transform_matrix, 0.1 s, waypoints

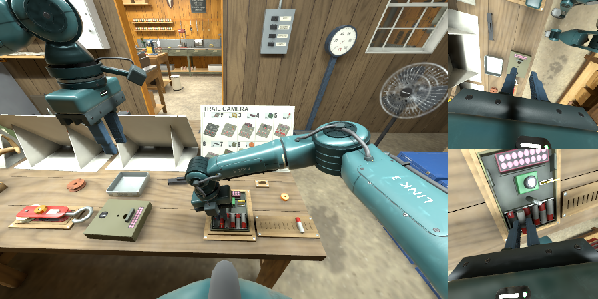R 398 11 913, 0 -25 -97, -2 -97 25, 13. L 393 234 1204, 2 2 -100, -100 1 -2, 28. Base. Head 0 37. Camera 116 0 1398, 80 0 -61, 0 -100 0
right matrix: 1.000 -0.024 0.002 0.398 -0.023 -0.968 -0.250 0.011 0.008 0.250 -0.968 0.913; gripper: 0.013
left matrix: -0.015 -1.000 0.016 0.393 -1.000 0.015 0.020 0.234 -0.020 -0.016 -1.000 1.204; gripper: 0.028
base: 0.000 0.000 0.000
head: 0.001 0.650

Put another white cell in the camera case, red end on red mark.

right matrix: 0.999 -0.039 0.008 0.397 -0.036 -0.967 -0.251 0.012 0.017 0.250 -0.968 0.901; gripper: 0.006
left matrix: -0.022 -1.000 0.014 0.394 -1.000 0.022 0.013 0.233 -0.014 -0.014 -1.000 1.204
head: 0.004 0.649
